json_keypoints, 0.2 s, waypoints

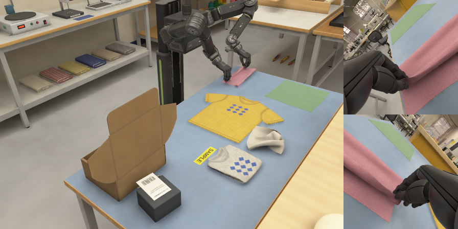R 438 -89 28, 19 0 -98, 98 0 19, 0, tips 12 40 104, 19 44 106, 3 44 106, -11 38 103, -23 40 92. L 439 140 28, 19 0 -98, -98 0 -19, 0, tips 12 -33 105, 19 -43 106, 4 -43 106, -10 -38 102, -23 -40 92. Base. Camera 1295 -1592 882, -56 63 -55, 76 64 -4
{"right": {"points": [415.0, -89.6, 146.2, 428.2, -89.5, 26.5, 447.8, -89.5, 30.3], "thumb": [11.8, 40.3, 103.9], "index": [18.6, 43.9, 106.1], "middle": [2.8, 44.3, 106.3], "ring": [-10.5, 38.4, 102.6], "little": [-22.7, 39.7, 92.1]}, "left": {"points": [415.6, 139.8, 145.7, 428.8, 140.0, 26.1, 448.4, 140.0, 29.9], "thumb": [11.8, -32.9, 105.1], "index": [18.7, -43.2, 105.8], "middle": [3.8, -42.6, 105.5], "ring": [-10.4, -38.3, 101.7], "little": [-23.0, -39.6, 92.0]}, "base": [0.0, 0.0, 0.000]}

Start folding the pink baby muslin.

{"right": {"points": [415.9, -89.2, 145.1, 427.2, -88.9, 25.3, 446.9, -88.9, 28.8], "thumb": [19.5, 77.7, 77.3], "index": [15.0, 18.6, 92.1], "middle": [4.3, 31.4, 99.2], "little": [-23.1, 40.1, 92.0]}, "left": {"points": [416.7, 140.8, 144.6, 427.5, 141.2, 24.6, 447.2, 141.2, 28.1], "thumb": [14.4, -51.1, 97.6], "index": [17.0, -33.3, 101.8], "middle": [3.9, -37.9, 103.5], "ring": [-10.4, -38.2, 101.7], "little": [-22.8, -40.3, 92.0]}, "base": [-0.1, 0.0, 0.000]}
